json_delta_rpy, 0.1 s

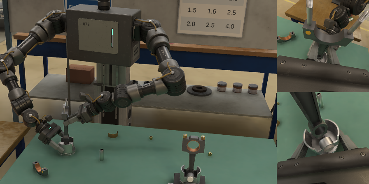R 518 -8 31, 3 86 -51, 100 -4 0, 80. L 516 -1 156, 27 -83 -50, -95 -31 0, 23. Camera 1977 725 969, -89 -24 -38, -28 96 4

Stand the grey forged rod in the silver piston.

{"right": {"grip": 0.60}, "left": {"position": {"x": 0.0, "y": -0.2, "z": -2.7}, "grip": 0.09}}
